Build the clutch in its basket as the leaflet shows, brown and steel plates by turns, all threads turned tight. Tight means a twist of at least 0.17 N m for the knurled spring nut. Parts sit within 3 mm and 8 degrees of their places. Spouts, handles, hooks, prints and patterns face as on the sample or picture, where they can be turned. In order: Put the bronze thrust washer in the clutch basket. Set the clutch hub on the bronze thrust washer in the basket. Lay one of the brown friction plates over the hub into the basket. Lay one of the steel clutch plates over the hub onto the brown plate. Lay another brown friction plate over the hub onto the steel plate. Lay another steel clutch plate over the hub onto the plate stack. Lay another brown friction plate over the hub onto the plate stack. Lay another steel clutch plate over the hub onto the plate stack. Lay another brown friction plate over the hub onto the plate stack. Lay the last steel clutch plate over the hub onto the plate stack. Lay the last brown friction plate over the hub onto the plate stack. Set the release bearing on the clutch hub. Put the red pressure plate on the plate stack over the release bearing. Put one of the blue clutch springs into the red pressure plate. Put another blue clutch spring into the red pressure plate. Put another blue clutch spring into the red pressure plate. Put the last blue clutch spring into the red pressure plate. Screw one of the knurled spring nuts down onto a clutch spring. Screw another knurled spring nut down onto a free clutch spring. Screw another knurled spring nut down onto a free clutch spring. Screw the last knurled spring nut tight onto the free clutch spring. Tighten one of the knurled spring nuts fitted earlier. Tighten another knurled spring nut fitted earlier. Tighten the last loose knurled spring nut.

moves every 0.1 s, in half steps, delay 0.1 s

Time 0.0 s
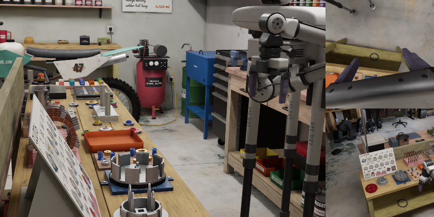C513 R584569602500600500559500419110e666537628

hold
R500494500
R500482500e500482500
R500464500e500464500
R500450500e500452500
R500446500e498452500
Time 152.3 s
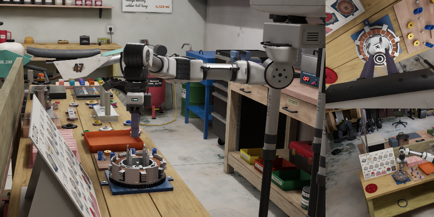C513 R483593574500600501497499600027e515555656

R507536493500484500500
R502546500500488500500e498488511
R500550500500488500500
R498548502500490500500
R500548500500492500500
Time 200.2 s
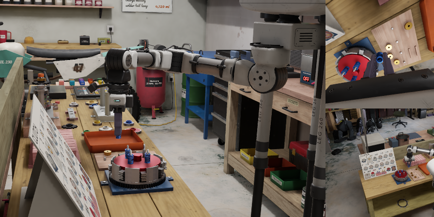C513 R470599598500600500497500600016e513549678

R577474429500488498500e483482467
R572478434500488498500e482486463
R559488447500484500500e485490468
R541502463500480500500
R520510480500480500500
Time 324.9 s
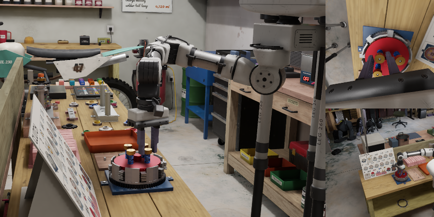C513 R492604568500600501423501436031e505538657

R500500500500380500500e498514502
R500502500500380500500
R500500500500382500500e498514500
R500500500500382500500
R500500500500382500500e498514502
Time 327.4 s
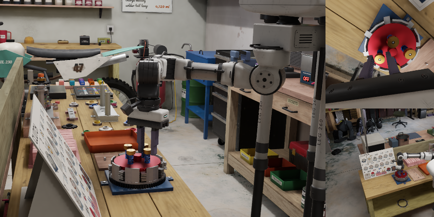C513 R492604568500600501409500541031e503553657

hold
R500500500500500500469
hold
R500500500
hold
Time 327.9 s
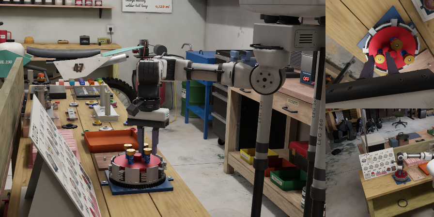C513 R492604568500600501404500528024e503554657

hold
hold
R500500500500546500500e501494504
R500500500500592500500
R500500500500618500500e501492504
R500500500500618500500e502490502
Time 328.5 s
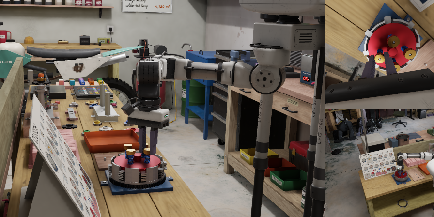C513 R492604568500600501417500556023e503553658

R500500500500618500500
R500500500500618500500e501496504
R500500500500620500500e500492502
R500500500500620500500e501490504
R500500500500620500500e502488500
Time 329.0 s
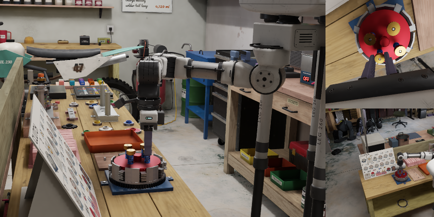C513 R492604568500600500505500600023e503551658

R500500500500618500500
R500500500500620500500
R500500500500620500500e500488500
R500500500500620500500
R500500500500620498500e501488504
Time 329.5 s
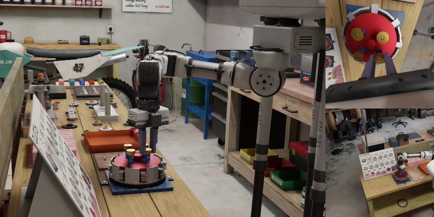C513 R492604568500600500589500546023e504549658

R500500500500620498500
R500500500500620498500e502484500
R500500500500620498500
R500500500500622498500
R500500500500622498500e502486500
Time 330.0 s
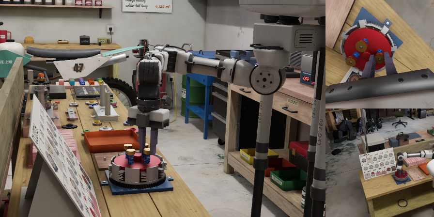C513 R492604568500600500585500448023e504546658

R500500500500620498500
R500500500500620498500
R500500500500622500500e502484502
R500500500500622500500
R500500500500622500500e502482500
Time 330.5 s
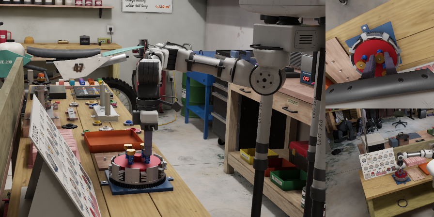C513 R492604568500600500499500400023e504543658

R500500500500622500500
R500500500500622500500e504478499
R500500500500622500500
R500500500500614500500e504480497
R500500500500578500500
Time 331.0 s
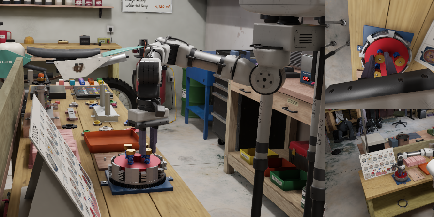C513 R492605568500600500414500449024e505538657

R500500500500534500500
hold
hold
R500500500500502500514
hold
hold
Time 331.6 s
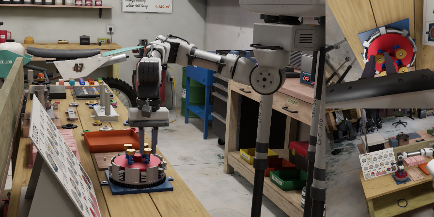C513 R492605568500600500402500481023e505537657

hold
hold
hold
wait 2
R500500500500458500500e500502502
R500500500500414500500
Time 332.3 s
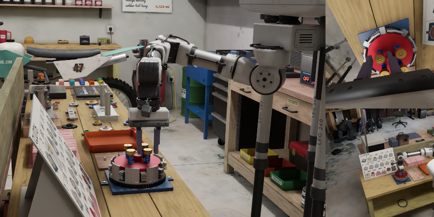C513 R492605568500600500402500482037e505536657

R500500500500392500500
R500500500500390500500e496520503
R500500500500390500500
R500500500500390500500e498512500
R500502500500390500500
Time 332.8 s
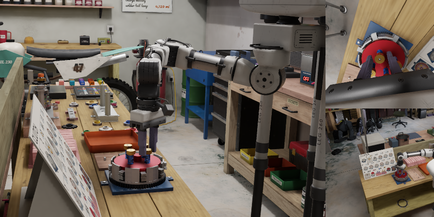C513 R492604568500600500449500414037e505541658

R500500500500390500500e498512500
R500500500500390500500
R500500500500390500500e498512502
R500502500500390500500
R500500500500390500500e500506498
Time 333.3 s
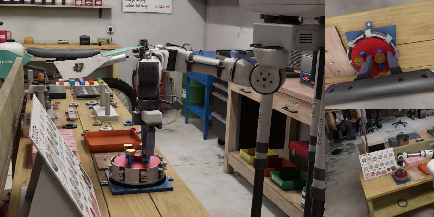C513 R492605568501600500541500409037e504545658

R500500500500390500500
R500498500500390502500
R500498500500390500500e498512502
R500500500500390500500
R500502500500390500500e500504498
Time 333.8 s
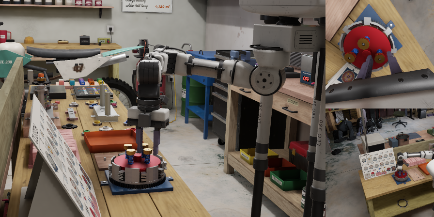C513 R492604568500600500598500482037e504548658

R500500500500396500500
R500494500500428500500
R500484500500464500500
R500474500500480502500
R496464501500476500500
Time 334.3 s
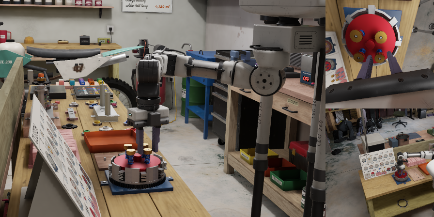C513 R492603568501600500586499551037e504549658

R489466506500470500500e503480504
R478472513500466500500
R468486521500462500500
R458496525500460500500
R453500528500460500500
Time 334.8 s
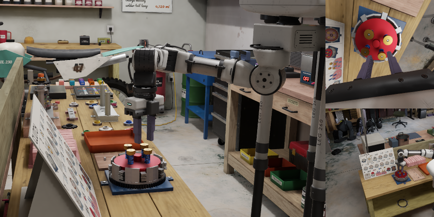C513 R488596570501600500570499572037e504546659

R453500528500460500500
R460506523500462500500e504502511
R469512517500464500500
R484520509500466500500
R495524505500470500500
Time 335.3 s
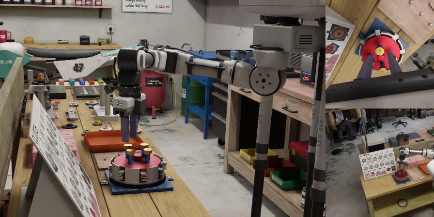C513 R478597576501600501542499591037e505548662

R498528502500472502500
R500526500500474500500
R500520498500480500500
R500514500500488500500
hold
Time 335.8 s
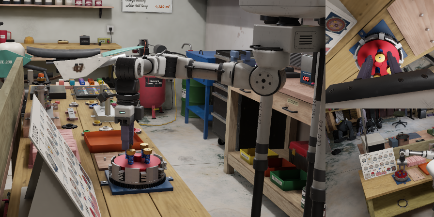C513 R477603577501600501519499598037e505552662

hold
hold
R500500500500500500463
hold
hold
hold
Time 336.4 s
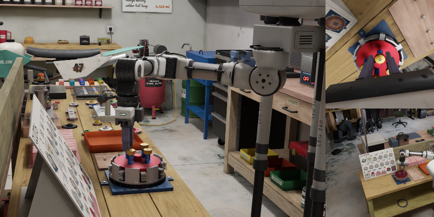C513 R477604577501600501517499599025e505553663

hold
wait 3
R500500498500546500500e500492500
R500500498500592500500
R500500498500616500500e500490498
R500500498500618500500
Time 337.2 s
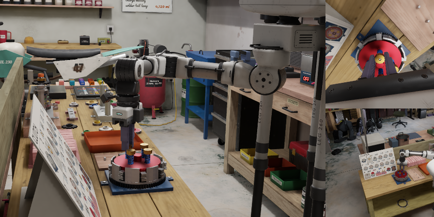C513 R477604577501600501545499589023e505552663

R500500498502620500500e499488496
R500500498502620500500
R500500498500620502500
R500500498500620502500e500494498
R500500498500620500500
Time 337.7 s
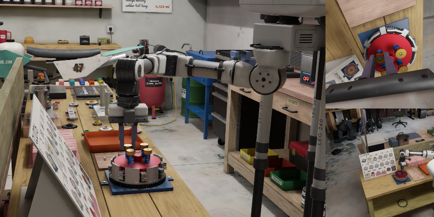C513 R477604577501600501600499507023e505551663

R498500498500618500500e499488496
R498500498500618500500
R498500498500620500500e502484500
R498500498500622502500
R498500498500622502500
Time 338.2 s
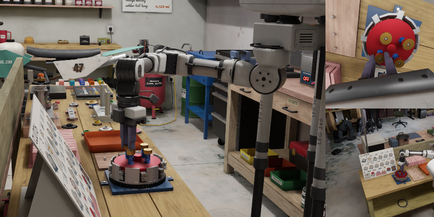C513 R477604577501600501558500419023e505548663

R498500498500620502500e500490498
R498500498500620500500
R498500498500620500500e502482502
R500500498500620502500
R500500498500620502500
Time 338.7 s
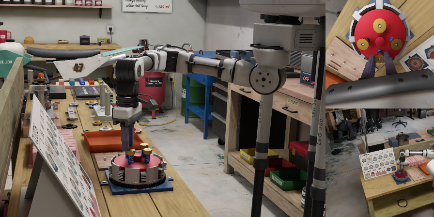C513 R477604577501600501459501409023e506546663

R500500498500620500500e502486500
R500500498500620500500
R498500498500614500500
R498500498500578500500
R498500500500534500500
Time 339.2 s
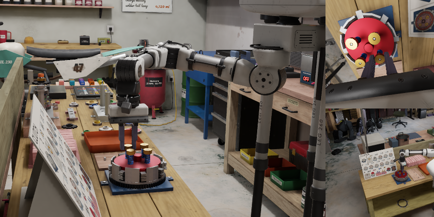C513 R477604577501600501401501486024e506543662

hold
hold
R498500500502502500514
hold
hold
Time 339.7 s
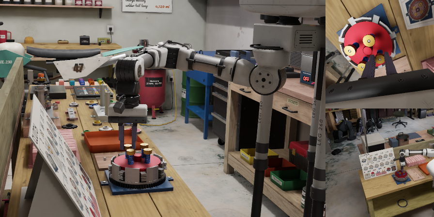C513 R477604577501600501400501500023e506543662

hold
R500500500500500500500
hold
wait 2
R500500502500458500500e500500502
R500500502500414500500
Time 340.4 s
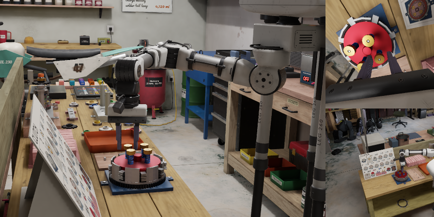C513 R477604577501600501400501501037e506542662

R500500500500392500500e498512500
R500502498500390500500e498512498
R500500498500390500500
R500500500500390498500e501508504
R500500502500390498500
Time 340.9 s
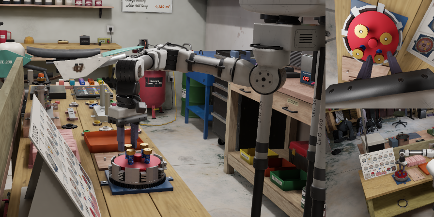C513 R477604577500600501434501425037e506545662

R500500502500390500500e501506504
R500500500500390500500
R500500498500390500500e498510498
R500500498500390498500
R500500500500390498500e500504502
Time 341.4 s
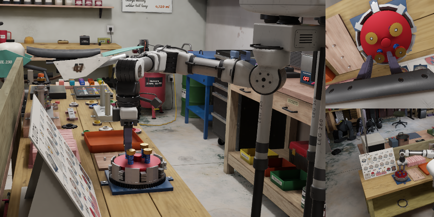C513 R477604577500600501523501403037e505547662

R500500500500390500500
R500500500500390500500
R500500500500390500500e500506502
R500502502500390500500
R500500502500390500500e500504502
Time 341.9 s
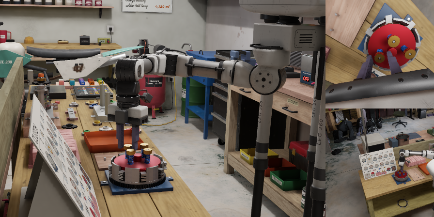C513 R477604577501600501593500463037e505550662

R500500500500390498500
R500500500500390498500e500502500
R500498498500396500500
R500492500500428500500
R500484500500462500500
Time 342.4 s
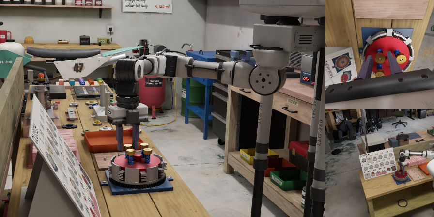C513 R477604577501600501584499554037e505551662

R500474500500478500500
R502466500500476500500
R509466502500470500500e503482505
R517474505498466500500e504488507
R528486509500462500500e508492517
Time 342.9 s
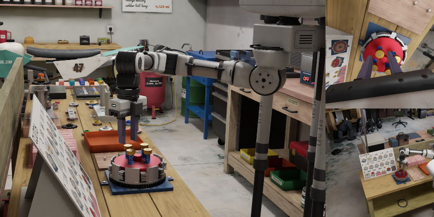C513 R478598577501600501565499576037e505549662

R535496509500460500500
R539500510500460500500
R537500509500460498500
R530508508500462498500
R524514505500464500500e505506513
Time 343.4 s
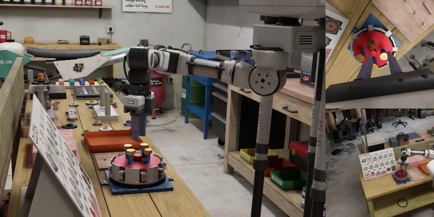C513 R486596579501600501535499594037e507549666

R513520503500468500500
R504524501500470500500
R500528500500474500500
R500528500500476500500
R500520500500482500500
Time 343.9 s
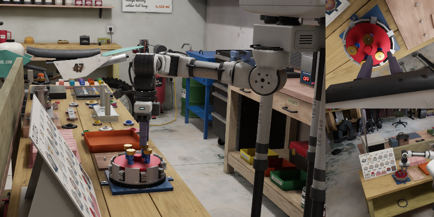C513 R489601580501600501508499600037e507552668

R500514500500488500500
R500506500500494500500
hold
hold
R500500500500500500463
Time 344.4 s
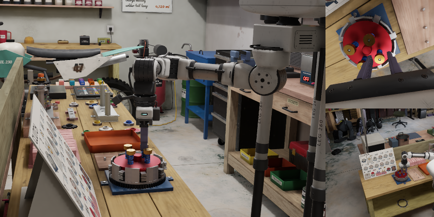C513 R489604580501600501498499600037e507554668

hold
hold
hold
hold
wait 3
R500500500500542500500e500496500
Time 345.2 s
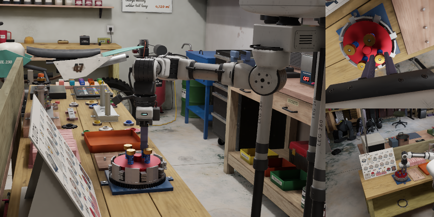C513 R489604580501600501498499600023e507554668

R500500500500586500500
R500500500500610500500e500492500
R500500500500610500500
R500500500500610500500e502488502
R500500500500610500500
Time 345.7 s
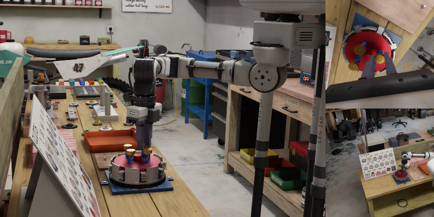C513 R489604580501600500567499574023e508553668

R500500500500610500500
R500500500500610500500e500492498
R500500498500612500500
R500500498500612500500e500486498
R500500498500610500500
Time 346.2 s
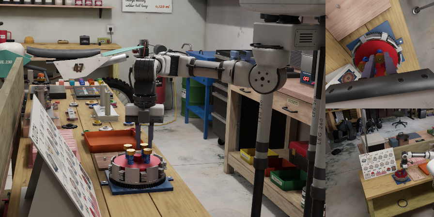C513 R489604580501600500599499487023e508551669

R500500500500610500500e502484502
R500500500500610500500
R498500500500610500500
R498500498500610500500e499490496
R498500498500612498500
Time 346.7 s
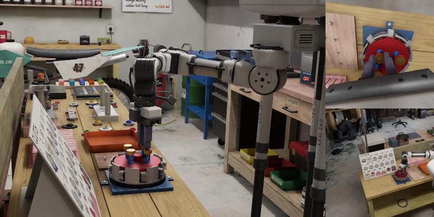C513 R489605580500600500546500411023e508549669

R498500500500612498500e502482500
R498500500500610500500
R498500500502610500500
R498500500502612500500e502484500
R498500500502612500500
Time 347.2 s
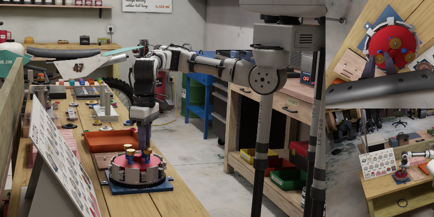C513 R489605580501600500453501412023e508546669

R498500500502610500500
R500500500500612500500e502482498
R500500498500606500500
R500500500500572500500
R500500500500532500500
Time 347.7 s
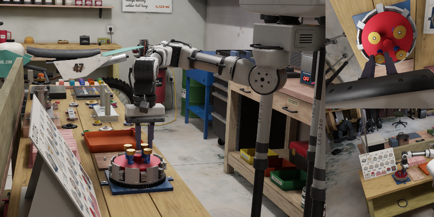C513 R489605580501600500401501483024e509542669

R500500500500508500500
hold
hold
R500500500500500500513
hold
hold
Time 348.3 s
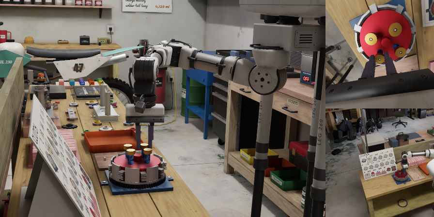C513 R489605580501600500401501490023e509542669

hold
hold
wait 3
R500500500500458500500
R500500500500416500500e498512500
R500500500500392500500
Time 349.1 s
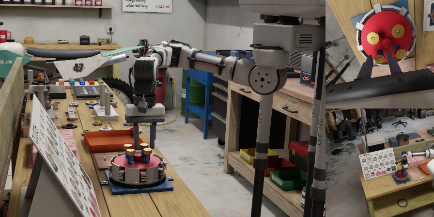C513 R489605580501600500404501472036e509542669

R498500500500390500500e498512498
R500500500500390500500
R500500500500390500500e498512498
R500500500500390500500
R500500500500392500500e500506502
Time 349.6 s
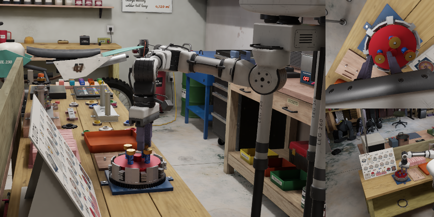C513 R489605580501600501468501405036e508546669

R500500500498392500500
R500500500500390500500e500506502
R500500500500390500500
R500500500500390500500
R500500500500390500500e498512498
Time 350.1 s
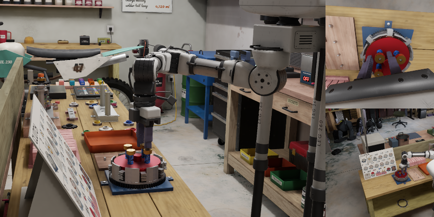C513 R489605580501600500558500419036e508548669

R500500500500390500500
R500500500500392500500e500502502
R500502500500392500500
R498500500500390500500e500502502
R500498500500390500500
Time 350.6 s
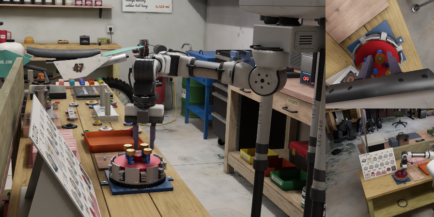C513 R489605580501600501600499500036e508551668

R500500500498390500500
R502500500498398500500e500508500
R500494500500430500500
R500486500500464500500
R500476500500480500500
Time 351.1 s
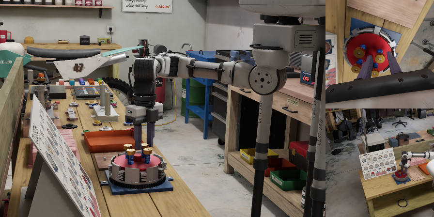C513 R489604580501600500570499571036e508552669

R500468498500478500500
R496466493500474500500
R491472486500470500500
R483482475500468500500
R479494466500466500500e487490466
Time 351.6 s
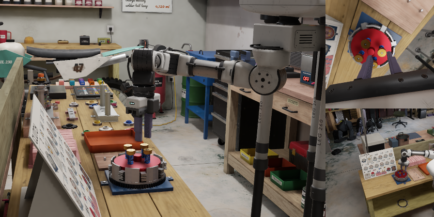C513 R488597578501600500553499585036e507550667

R475498458500464500500e486492460
R475500458500464502500
R476502460498464500500
R478504464498466500500
R485510475500468500500
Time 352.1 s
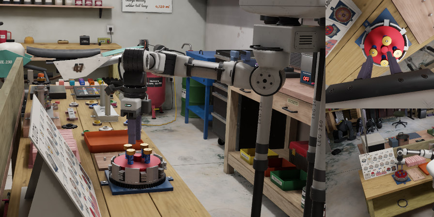C513 R482596568501600500524500597036e503549656

R491518486500470502500
R497522495500474500500
R498524498498476500500
R500524500498478500500e501506504
R500524500500478500500e501504506
